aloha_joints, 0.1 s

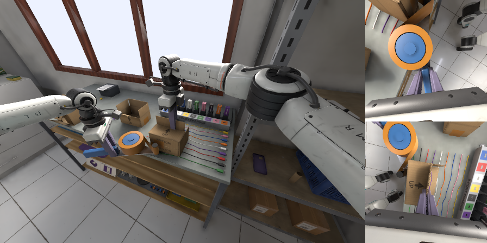R joints 101 -2 -102 43 -74 90 -18, 587 -21 121, 0 0 -100, 88 -47 0, 2. L joints 94 43 -100 84 -85 81 -45, 534 250 44, 1 -3 -100, -100 -9 -1, 22. Torso joints 316. Base. Head -7 38. Camera 156 -11 479, 78 -9 -61, -12 -99 0
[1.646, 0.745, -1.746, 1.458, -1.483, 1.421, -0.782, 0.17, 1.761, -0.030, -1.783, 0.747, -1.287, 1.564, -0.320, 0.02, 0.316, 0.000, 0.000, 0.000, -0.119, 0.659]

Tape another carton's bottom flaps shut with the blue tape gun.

[1.663, 0.834, -1.773, 1.487, -1.473, 1.405, -0.735, 0.00, 1.750, -0.027, -1.785, 0.756, -1.289, 1.553, -0.321, 0.00, 0.318, 0.000, 0.000, 0.001, -0.119, 0.659]
